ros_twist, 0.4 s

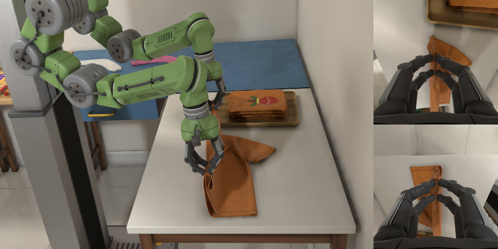R 429 -313 924, 10 0 -99, -99 -2 -10, 2, tips 18 -5 146, 18 12 146, -18 8 147, -18 -8 147. L 424 45 922, 11 0 -99, 99 1 11, 0, tips 18 5 147, 18 -12 147, -18 -10 148, -18 7 147. Base. Camera 534 -1256 1562, -14 87 -48, 99 10 -9

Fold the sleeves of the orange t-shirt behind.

right_twist: {linear: {x: 0.054, y: 0.001, z: 0.041}, angular: {x: 0.01, y: 0.02, z: -0.02}}
right_gripper: {position: 0.000}
right_thumb: {thumb_x: 0.000, thumb_y: 0.000, thumb_z: 0.000}
right_index: {index_x: 0.000, index_y: 0.000, index_z: 0.000}
right_middle: {middle_x: 0.000, middle_y: 0.000, middle_z: 0.000}
right_ring: {ring_x: 0.000, ring_y: 0.000, ring_z: 0.000}
left_twist: {linear: {x: 0.057, y: 0.001, z: 0.044}, angular: {x: 0.01, y: 0.03, z: 0.00}}
left_gripper: {position: 0.000}
left_thumb: {thumb_x: 0.000, thumb_y: 0.000, thumb_z: 0.000}
left_index: {index_x: 0.000, index_y: 0.000, index_z: 0.000}
left_middle: {middle_x: 0.000, middle_y: 0.000, middle_z: 0.000}
left_ring: {ring_x: 0.000, ring_y: 0.000, ring_z: 0.000}
cmd_vel: {linear: {x: 0.000, y: 0.000}, angular: {z: 0.000}}
